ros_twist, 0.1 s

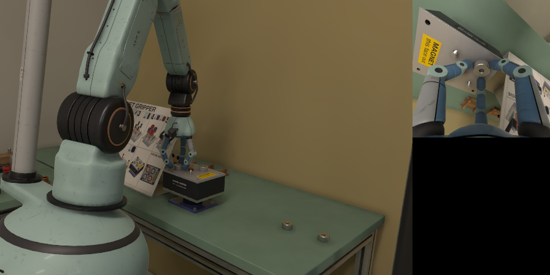R 336 129 127, 1 1 -100, -4 100 1, 35, tips 0 -26 147, 22 13 147, -22 12 147. Base. Camera -478 -728 472, 72 66 -22, 68 -73 5

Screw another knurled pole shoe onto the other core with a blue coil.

twist: {linear: {x: 0.000, y: 0.000, z: 0.000}, angular: {x: -0.08, y: -0.06, z: 2.12}}
gripper: {position: 0.035}
thumb: {thumb_x: 0.000, thumb_y: 0.000, thumb_z: 0.000}
index: {index_x: 0.000, index_y: 0.000, index_z: 0.000}
middle: {middle_x: 0.000, middle_y: 0.000, middle_z: 0.000}
cmd_vel: {linear: {x: 0.000, y: 0.000}, angular: {z: 0.00}}
